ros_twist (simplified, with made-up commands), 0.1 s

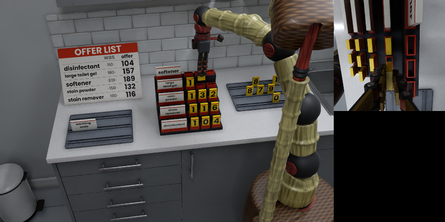R 642 69 250, 1 -1 -100, 94 -35 1, 11. Base. Camera -540 814 1142, 70 -33 -63, -45 -89 -3

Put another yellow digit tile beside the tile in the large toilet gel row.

twist: {linear: {x: -0.007, y: 0.000, z: -0.025}, angular: {x: 0.00, y: 0.00, z: 0.00}}
gripper: {position: 0.000}
cmd_vel: {linear: {x: 0.000, y: 0.000}, angular: {z: 0.00}}
